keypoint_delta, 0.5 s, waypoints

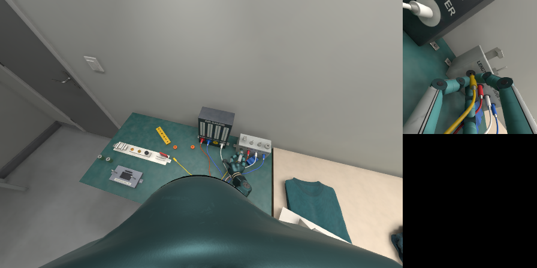R 255 798 377, 40 9 91, 80 -51 -30, 5, tips 0 -8 149, 16 9 151, -5 3 149. Base. Camera 1651, 0 83 55, 100 0 0

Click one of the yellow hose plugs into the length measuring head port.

R500503502505497498497502501t500512494i479488487m515492489
